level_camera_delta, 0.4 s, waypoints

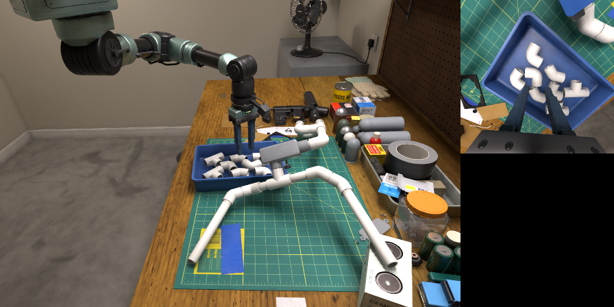R 19 485 778, 0 100 0, -83 0 -56, 34. Camera 563, -3 54 84, 100 5 0

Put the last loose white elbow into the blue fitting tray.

R500445500500500500540
